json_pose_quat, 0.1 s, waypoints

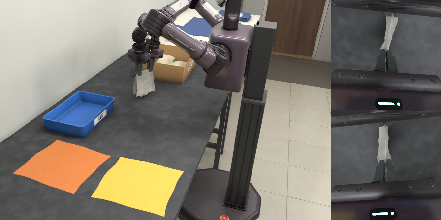R 454 -30 149, 10 9 -99, 95 -30 7, 5. L 485 51 150, 4 -11 -99, -95 30 -7, 3. Base. Camera -145 1721 845, 24 -86 -45, -95 -30 6
{"right": {"position": [0.454, -0.030, 0.149], "rotation": [0.006, -0.803, -0.592, -0.064], "gripper": 0.005}, "left": {"position": [0.485, 0.051, 0.150], "rotation": [0.017, 0.590, -0.806, 0.054], "gripper": 0.003}, "base": [0.000, 0.000, 0.000]}

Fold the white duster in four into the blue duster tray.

{"right": {"position": [0.471, -0.033, 0.148], "rotation": [0.004, -0.748, -0.660, -0.072], "gripper": 0.004}, "left": {"position": [0.486, 0.053, 0.150], "rotation": [0.008, 0.656, -0.752, 0.065], "gripper": 0.005}}
